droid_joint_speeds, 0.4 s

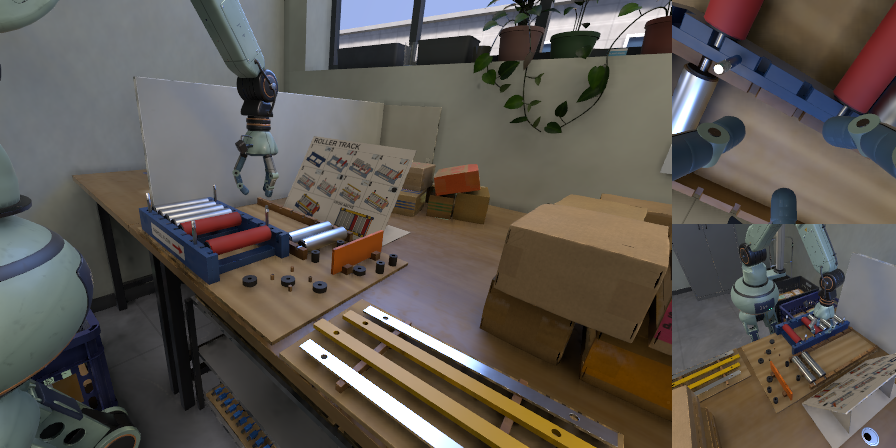R joints -12 35 100 -5 41 -74, 484 103 900, -2 -3 -100, 1 100 -3, 56, tips 0 -36 147, 31 18 147, -31 18 147. Torso joints 292. Base. Camera 15 -581 1108, 71 62 -34, 67 -74 6

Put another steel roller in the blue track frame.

[0.36, 0.30, -0.57, 0.16, 0.22, -0.48, 0.61, 0.000, 0.000, 0.000, 0.000, 0.000, 0.000, 0.000, 0.000, 0.000, 0.000, 0.000, 0.000, 0.000]
